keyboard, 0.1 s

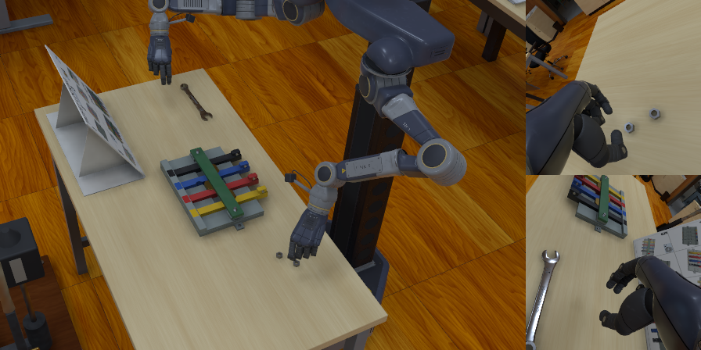R -251 1335 1845, 0 100 0, 10 0 -99, 35, tips 14 22 124, 24 71 125, 7 71 126, -10 40 66, -22 39 59. L 171 1407 1169, 0 100 0, 48 0 88, 15, tips 18 -26 106, 17 -69 108, 6 -44 74, -10 -40 66, -21 -39 60. Base. Camera 2307, 4 69 72, 100 -5 0

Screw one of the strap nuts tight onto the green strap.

R> x1 L> x1
